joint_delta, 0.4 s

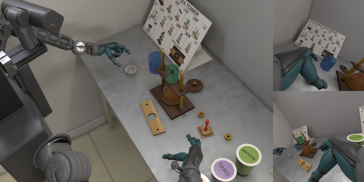R joints 126 124 -131 126 -66 45 -166, 391 -351 1003, 7 82 -57, 100 -9 0, 96, tips 15 -12 123, 21 106 124, 4 106 125, -13 107 122. L joints 93 61 -125 103 -43 -12 -159, 603 201 918, 23 -82 -52, -96 -27 -1, 52, tips 15 -1 125, 15 -92 126, 7 -43 74, -10 -40 66. Torso joints 330. Base. Camera -23 -696 2010, 38 50 -78, 73 -68 -8

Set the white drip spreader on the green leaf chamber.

R500501496499500499496500 L571393348470682381434500t500499500i500501500m500500499r500500500 T503 B500500500
